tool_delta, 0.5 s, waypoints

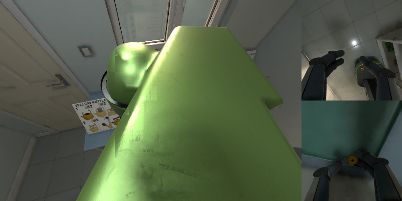R -145 874 747, 0 100 0, -83 0 -56, 15, tips 0 -17 145, 12 14 145, -12 18 147. L -610 822 -285, -10 99 3, 27 0 96, 36, tips 0 27 146, 12 -26 147, -12 -26 147. Base. Head -85 57. Camera 895, 0 83 55, 100 0 0

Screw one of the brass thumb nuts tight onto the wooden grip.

R508485483500496504485t500506498i500497499m500492498 L500500500500500500499t500500500i500500499m500500499 B500500500
